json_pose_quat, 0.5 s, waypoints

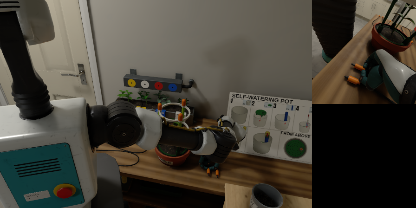R 179 -566 -3, -31 14 -94, 40 92 1, 0, tips 17 35 106, 19 54 108, 6 43 67, -10 41 60, -21 40 54. Base. Camera -452 -170 823, 82 -19 -54, -23 -97 0
{"arm": {"position": [0.179, -0.566, -0.003], "rotation": [0.170, -0.200, -0.964, -0.038], "gripper": 0.000, "thumb": [0.017, 0.035, 0.106], "index": [0.019, 0.054, 0.108], "middle": [0.006, 0.043, 0.067], "ring": [-0.010, 0.041, 0.060], "little": [-0.021, 0.040, 0.054]}, "base": [0.000, 0.000, 0.000]}

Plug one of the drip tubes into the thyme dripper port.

{"arm": {"position": [0.191, -0.572, 0.023], "thumb": [0.018, 0.041, 0.103], "index": [0.020, 0.049, 0.105], "middle": [0.006, 0.043, 0.064], "ring": [-0.011, 0.042, 0.058], "little": [-0.021, 0.041, 0.052]}}
